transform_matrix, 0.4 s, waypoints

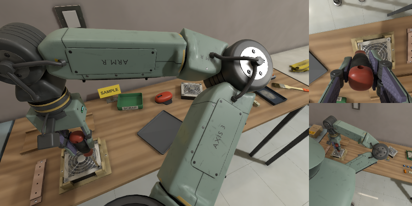R 483 86 201, 0 0 -100, 13 99 0, 31. Base. Head -20 44. Camera 233 -28 539, 68 -25 -69, -34 -94 0
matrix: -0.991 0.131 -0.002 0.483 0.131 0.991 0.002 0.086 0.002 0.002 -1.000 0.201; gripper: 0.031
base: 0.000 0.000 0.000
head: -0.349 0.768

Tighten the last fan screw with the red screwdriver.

matrix: -0.528 0.849 -0.005 0.487 0.849 0.528 -0.002 0.087 0.001 -0.005 -1.000 0.200; gripper: 0.022
